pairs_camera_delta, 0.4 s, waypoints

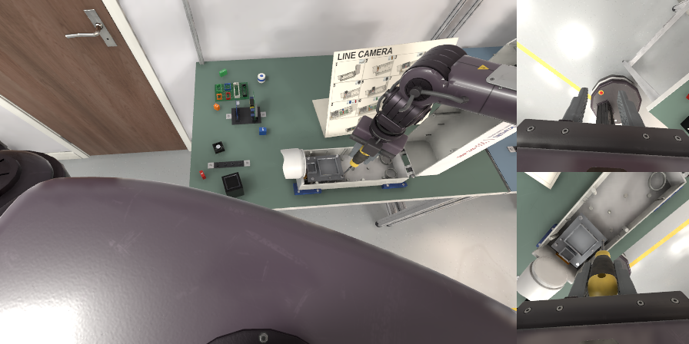R 286 -45 624, 0 41 91, 83 51 -22, 31. L -486 61 570, 0 41 91, 76 -59 27, 44. Base. Head 20 66. Camera 1600, 0 -41 -91

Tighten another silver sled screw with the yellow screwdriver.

R: position x=-1 y=+0 z=+3 rotation rx=-0.1 ry=+21.5 rz=+48.2 grip=-31 | L: position x=+0 y=+0 z=+0 rotation rx=-0.1 ry=+0.5 rz=-0.6 | base forward=+0 left=+0 turn_left=+0.0
